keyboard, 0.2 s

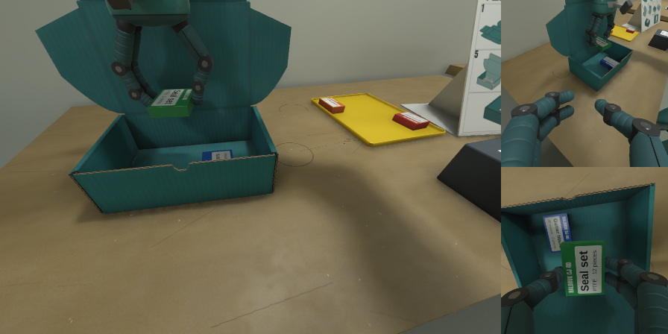R -117 104 292, 1 100 -1, -100 1 -8, 49, tips 0 -34 146, 12 32 146, -12 32 146. L -354 42 88, 52 58 63, 77 0 -63, 27, tips 0 23 145, 12 -22 146, -12 -22 146. Base. Head -26 40. Camera 234, 0 64 76, 100 0 0

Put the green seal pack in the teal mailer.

R> a24 f1 s2 q3 x14
